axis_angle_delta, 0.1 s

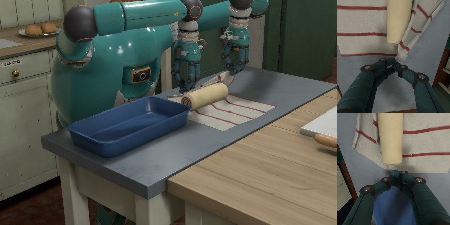R 470 -114 84, -10 0 -99, 99 0 -10, 0, tips 0 -3 144, 12 2 146, -12 3 146. L 477 117 89, -9 0 -100, -100 1 9, 0, tips 0 6 145, 12 -4 147, -12 -3 147. Base. Camera 1376 -1103 521, -65 67 -36, 72 70 -2

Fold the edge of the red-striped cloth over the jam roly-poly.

right position: 2.0 0.0 -2.1; rotation: -0.03 1.00 -0.02 3.7; thumb: 0.0 -0.3 0.1; index: 0.0 0.2 0.1; middle: 0.0 0.1 0.1
left position: 1.6 0.0 -2.3; rotation: 0.00 1.00 0.01 3.5; thumb: 0.0 -1.7 -0.9; index: 0.0 1.3 -0.7; middle: 0.0 1.3 -0.7
base: 0.0 0.0 0.0
